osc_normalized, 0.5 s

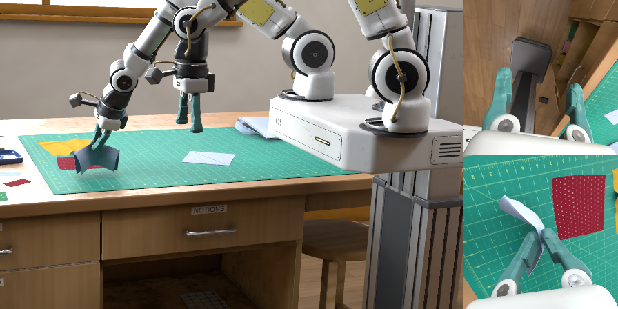R 494 -421 79, 25 -34 -91, 2 -93 36, 2. L 402 -20 210, 0 0 -100, 0 -100 0, 72. Camera 906 1384 511, -38 -89 -24, -92 38 4

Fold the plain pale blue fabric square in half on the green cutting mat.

[0.005, 0.097, -0.080, 0.016, 0.000, 0.000, 1.00, 0.000, 0.000, 0.000, 0.000, 0.000, 0.000, -1.00]
